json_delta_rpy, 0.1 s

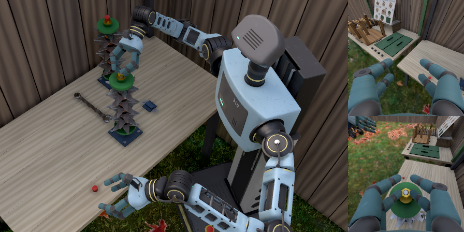R 444 -259 396, 61 62 -50, 71 -71 0, 17, tips 19 -17 131, 19 16 131, -19 16 131, -19 -16 131. L 605 217 400, 78 -38 -50, -44 -90 0, 54, tips 19 35 131, 19 -35 131, -19 -35 131, -19 35 131. Base. Camera 656 730 1429, -25 -56 -79, -94 34 5

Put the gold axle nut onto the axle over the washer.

{"right": {"grip": 0.27, "middle": {"middle_x": 0.0, "middle_y": 1.1, "middle_z": -0.2}, "ring": {"ring_x": 0.0, "ring_y": -1.5, "ring_z": -0.1}}}
